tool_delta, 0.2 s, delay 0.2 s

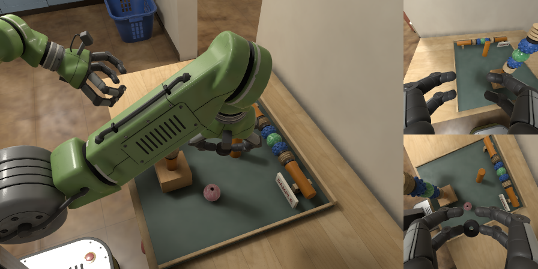R 47 480 396, 2 94 34, 100 -1 -4, 17, tips 18 -19 130, 18 14 129, -18 22 130, -18 -20 131. L -189 513 593, 79 60 13, 16 0 -99, 49, tips 18 33 131, 18 -32 131, -18 -33 131, -18 33 131. Base. Camera 731, 1 76 65, 100 -1 0

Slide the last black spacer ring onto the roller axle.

R560424464498500510500t500499500i500500500m500496499r500504498 L500500500500500500499t500499500i500500500m500500500r500500500
